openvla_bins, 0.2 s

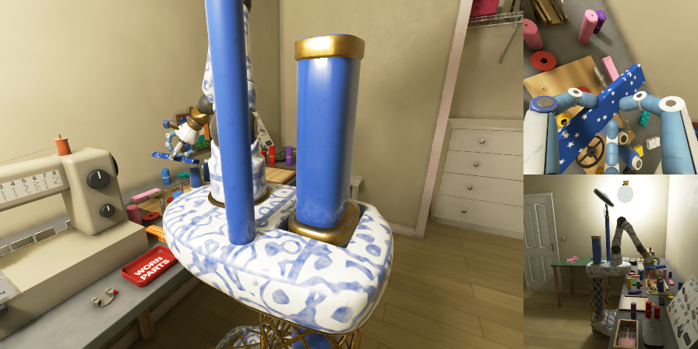R -344 -78 973, -63 67 38, -1 -50 86, 37, tips 0 -30 134, 19 11 132, -23 16 135. Base. Camera 437, -4 -94 -34

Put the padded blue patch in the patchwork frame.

128 128 128 128 128 128 39 128 128 128 128 128 128 128 128 128 126 123 128
